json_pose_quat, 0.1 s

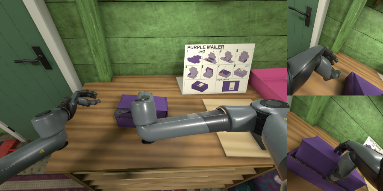R 518 5 110, 22 -2 -98, 97 -8 22, 79, tips 16 1 123, 28 95 124, 6 97 124, -13 41 62. L 552 230 142, 51 -70 -49, -81 -58 -1, 29, tips 16 -24 124, 26 -69 125, 6 -70 125, -13 -40 66. Base. Head 0 45. Camera 131 0 581, 71 0 -71, 0 -100 0
{"right": {"position": [0.518, 0.005, 0.110], "rotation": [0.082, 0.731, 0.673, 0.073], "gripper": 0.079, "thumb": [0.016, 0.001, 0.123], "index": [0.028, 0.095, 0.124], "middle": [0.006, 0.097, 0.124], "ring": [-0.013, 0.041, 0.062]}, "left": {"position": [0.552, 0.230, 0.142], "rotation": [0.227, 0.768, -0.396, 0.448], "gripper": 0.029, "thumb": [0.016, -0.024, 0.124], "index": [0.026, -0.069, 0.125], "middle": [0.006, -0.070, 0.125], "ring": [-0.013, -0.040, 0.066]}, "base": [0.000, 0.000, 0.000], "head": [0.001, 0.785]}

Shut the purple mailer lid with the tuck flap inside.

{"right": {"position": [0.513, 0.005, 0.110], "rotation": [0.043, 0.734, 0.676, 0.037], "gripper": 0.083, "thumb": [0.016, -0.003, 0.123], "index": [0.028, 0.097, 0.124], "middle": [0.006, 0.100, 0.124]}, "left": {"gripper": 0.028, "index": [0.025, -0.069, 0.125], "middle": [0.006, -0.069, 0.125], "ring": [-0.013, -0.041, 0.066]}}
